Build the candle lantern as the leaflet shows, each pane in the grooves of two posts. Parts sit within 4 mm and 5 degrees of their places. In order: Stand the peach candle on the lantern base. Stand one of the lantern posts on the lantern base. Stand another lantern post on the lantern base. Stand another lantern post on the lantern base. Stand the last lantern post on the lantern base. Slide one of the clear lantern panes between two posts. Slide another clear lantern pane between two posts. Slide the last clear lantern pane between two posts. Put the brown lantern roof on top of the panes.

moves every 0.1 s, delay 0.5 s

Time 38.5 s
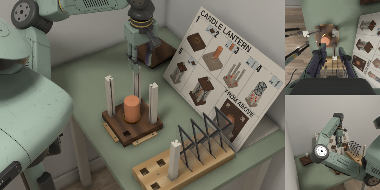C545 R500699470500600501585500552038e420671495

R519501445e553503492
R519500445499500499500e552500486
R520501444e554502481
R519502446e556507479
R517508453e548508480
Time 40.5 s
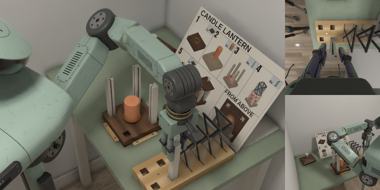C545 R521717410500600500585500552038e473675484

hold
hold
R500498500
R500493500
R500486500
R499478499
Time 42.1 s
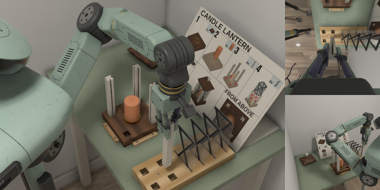C545 R513701419501600500585499552020e461673489

R469503538e438500505
R473510533e445503502
R480515524e456503499
R489518514e469500497
R495516506e483500498
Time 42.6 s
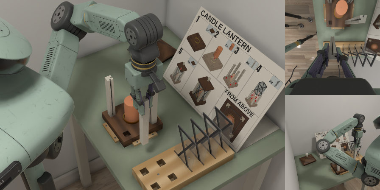C545 R498701437501600500585499552020e442678497

R499512501
R501507500
hold
hold
hold
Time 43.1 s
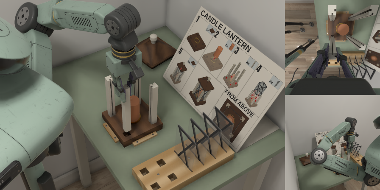C545 R487707451501600500585500552020e417679499

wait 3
R500502499500499500500
R500503498
R500504499
R500504499
R500504500
R500505500
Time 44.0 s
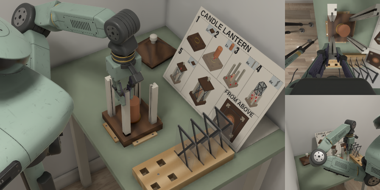C545 R486710452500600500585499553020e415680499

R500505500
R500506500
R500506500
R500506500
R500506500
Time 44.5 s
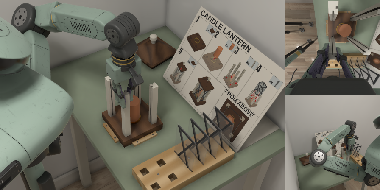C545 R486712451500600500585499553020e415680499

R501506500
R501506500
R500504500
R500502500
hold
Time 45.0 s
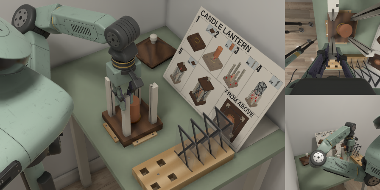C545 R486715451501600500585499553020e415681499

hold
R500500500500500500510
R500500500500500500507
hold
hold
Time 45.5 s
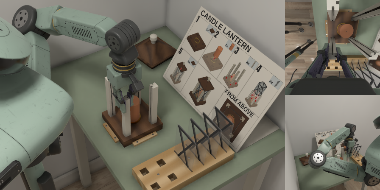C545 R487717451500600500585500553020e415682500

R500499500
R500493500
R500484500
R500474500
R503469498
R513468491
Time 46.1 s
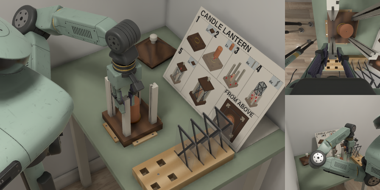C545 R487717451500600500585500553027e415682500

R525473484
R537486477
R544497473e551485491
R546503471e557494492
R548503470e563503492
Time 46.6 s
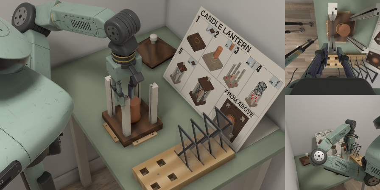C545 R487708451500600500585500553027e416678498

R547503471e560504488
R546505471e552501484
R544509473e551507484
R538515476e545514488
R524526485e528517496
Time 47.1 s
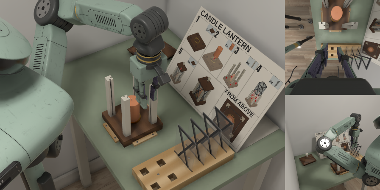C545 R508701438499600500585500553027e445669492

R511533494e511517504
R502536499
R500536500
R500535501
R500530500
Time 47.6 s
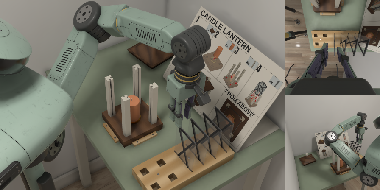C545 R528705426499600500585500553027e467671486

R500525500
R500520500
R500513500
R500508500
R500503500
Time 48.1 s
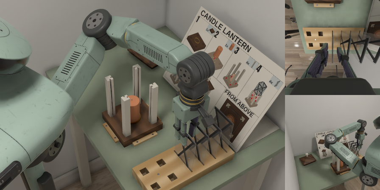C545 R530724424500600500585500553027e470681489

hold
hold
R500500500500500500473
hold
hold
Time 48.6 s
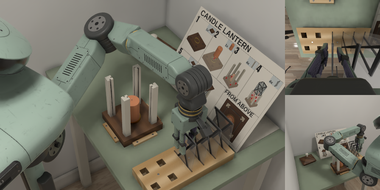C545 R530731424500600500585500553027e470683490

hold
hold
hold
hold
hold
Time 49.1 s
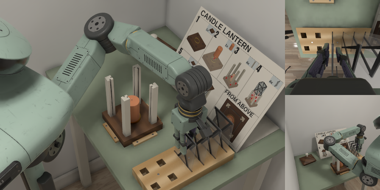C545 R530732424500600500585500553016e470683490

R500498500
R500493500
R500487500
R500480500
R499471501
R498459504
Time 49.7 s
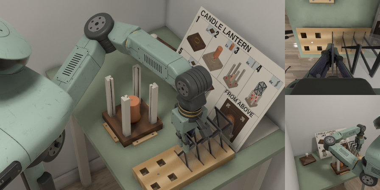C545 R530732424500600500585500553002e470683490

R495451509
R491450517
R487453523
R485454528
R484455528
